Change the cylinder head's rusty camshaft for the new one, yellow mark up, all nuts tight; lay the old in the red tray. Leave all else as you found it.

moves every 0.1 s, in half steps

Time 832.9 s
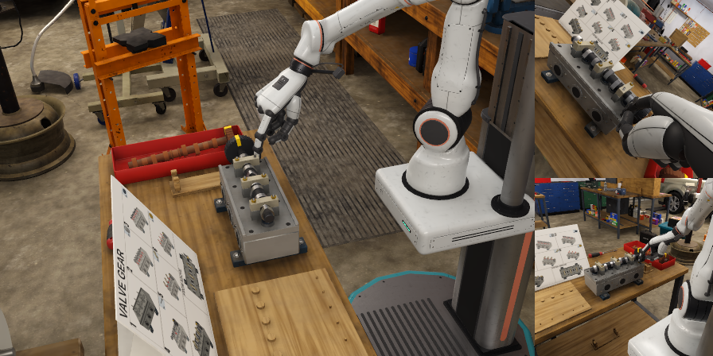C534 R494709601500600500415500448000t546611634i541656672m508557591r486553583l469553577e597597576

R500502500
R500502500
R500504500
hold
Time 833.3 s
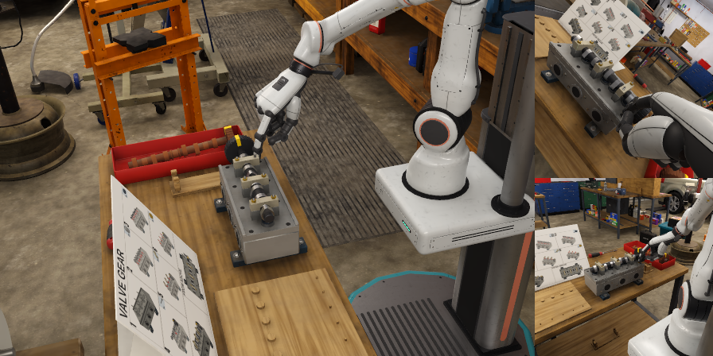C534 R493710601499600500415499448000t546611634i541656672m508557591r486553583l469553577e597597576

R500500500i500499501
hold
hold
R502500500i499499501
hold
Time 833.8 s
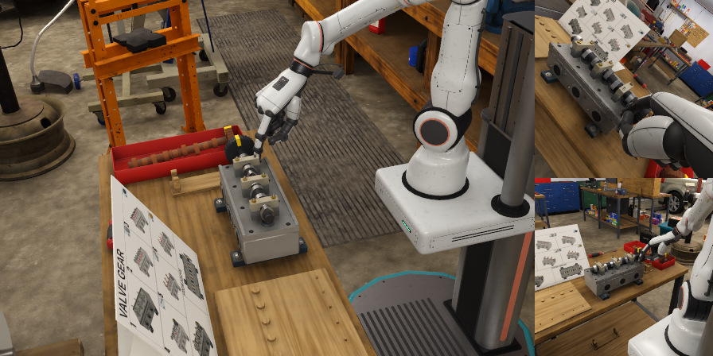C534 R494709601499600500415499448000t546611634i541656673m508557591r486553583l469553577e597597576

hold
R500498500i500500499
R500496500i500501499
R498496498i500500499
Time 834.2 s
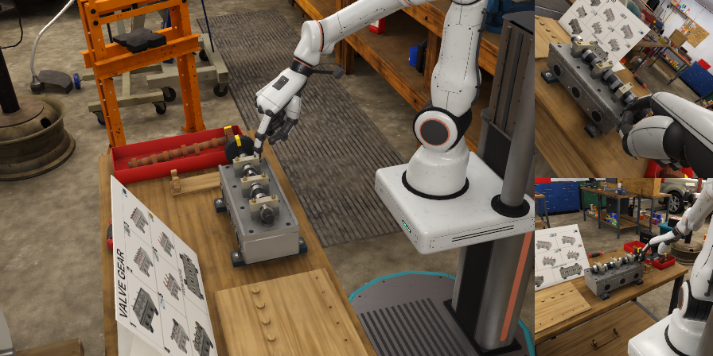C534 R494709601499600500415499448000t546611634i541656672m508557591r486553583l469553577e597597576

R496496498
R496498498
R496498496500498500500
hold
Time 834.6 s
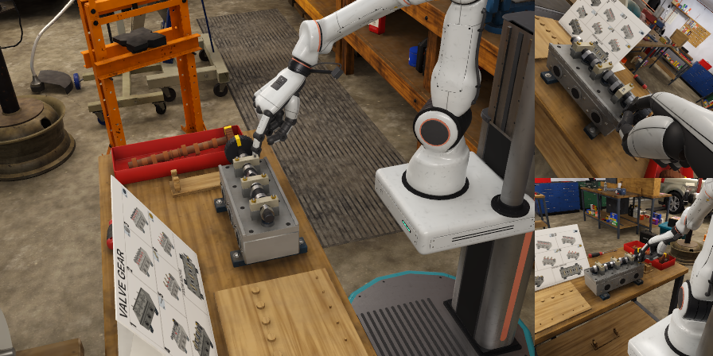C534 R493709601500600500415500447000t546611634i541656672m508557591r486553583l469553577e597597576

hold
R500500500
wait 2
R500500500
R500502500
hold
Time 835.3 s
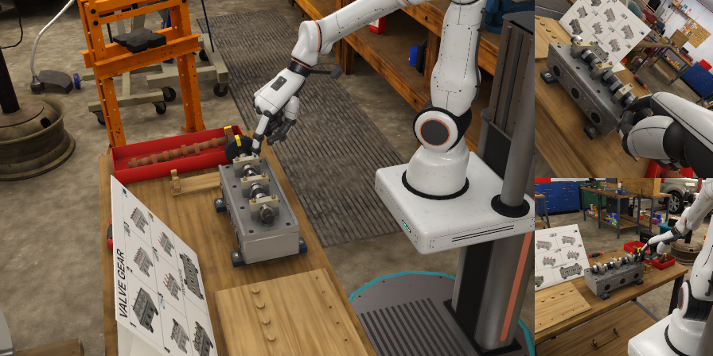C534 R492709601500600500415500447000t546611634i541656672m508557591r486553583l469553577e597597577

R500502500
R500502500
R502502500
R502502500i500500501
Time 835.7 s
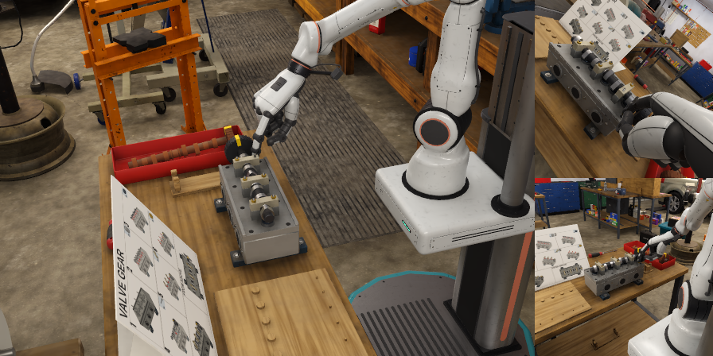C534 R493709601500600500415500447000t546611634i540656672m508557591r486553583l469553577e596597577

R500504500
hold
R500498500i501499500
hold
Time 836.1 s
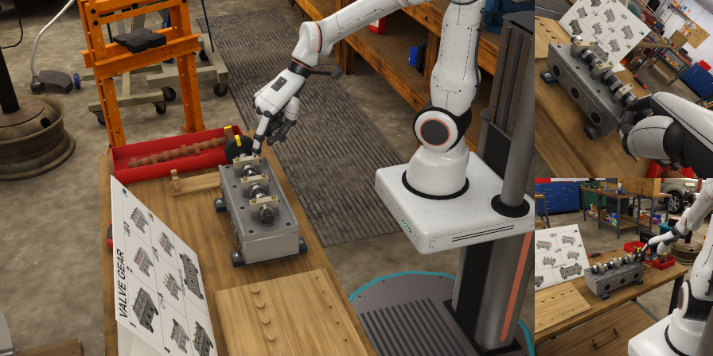C534 R492709601499600500415499447000t546611634i541656672m508557591r486553583l469553577e596597577

hold
hold
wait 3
R502502500i500499500
hold
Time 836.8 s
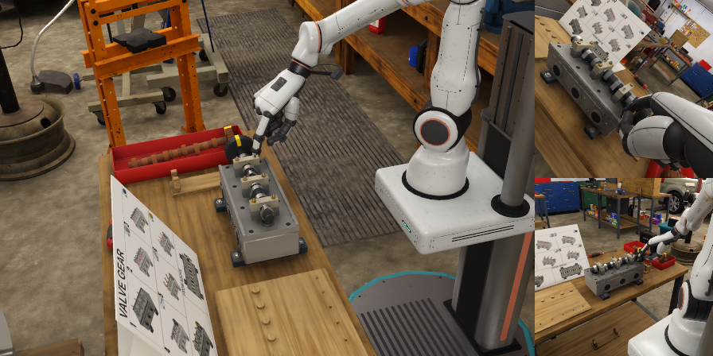C534 R492710601499600500415499447000t546611634i541656672m508557591r486553583l469553577e596597577

R504500498
R508500498
R510502496i499499501
R512502494
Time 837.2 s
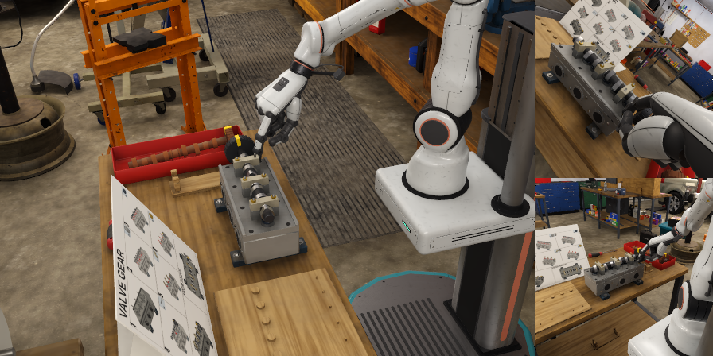C534 R494710600499600500415499447000t546611634i541656672m508557591r486553583l469553577e597597576

R514502494500502498500
R514502494
R510502492i501498501
R510502490
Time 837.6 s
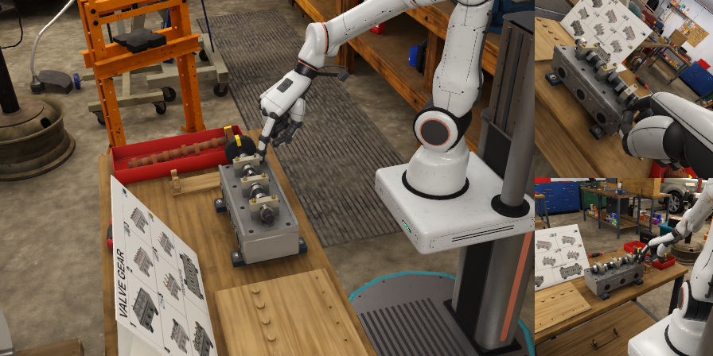C534 R496710598499600499414499448000t546611634i540657672m508557591r486553583l469553577e600597574

R508502490
R506502488
R504502488
R504500488i501498501
